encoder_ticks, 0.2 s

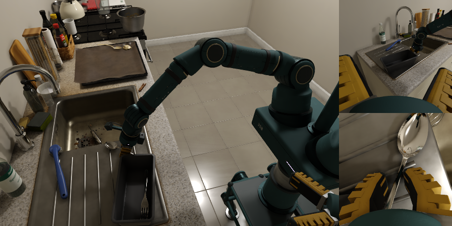R joints 1 65 4 64 134 -39 44, 757 -162 22, 34 -8 -94, -23 -97 0, 26. L joints 40 0 -2 135 86 71 19, 434 298 317, 77 -64 -7, -64 -74 -21, 87. Torso joints 172. Camera 720 466 772, -17 -71 -68, -97 25 -2
2055,2784,2091,2776,3576,1601,2544,26,2503,2047,2025,3582,3023,2852,2269,87,172

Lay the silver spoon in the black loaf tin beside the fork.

2053,2773,2097,2776,3578,1589,2540,24,2503,2047,2025,3582,3023,2851,2269,87,172
